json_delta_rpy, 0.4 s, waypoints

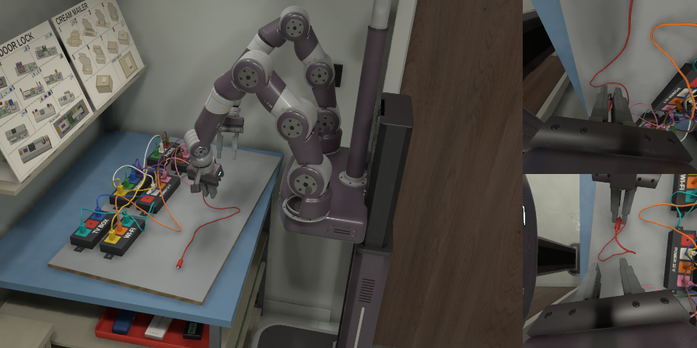R 343 -44 198, -7 44 -89, 99 17 1, 36. L 362 81 133, -7 -37 -93, 98 -18 0, 12. Base. Camera -17 1504 1074, 13 -85 -51, -98 -19 6

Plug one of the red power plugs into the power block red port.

{"right": {"position": {"x": 8.3, "y": 56.6, "z": -7.8}, "rotation": {"roll": 10.3, "pitch": 1.7, "yaw": -17.5}}, "left": {"position": {"x": 0.3, "y": 0.0, "z": 0.0}, "rotation": {"roll": 0.0, "pitch": 0.0, "yaw": -0.1}, "grip": 0.09}}
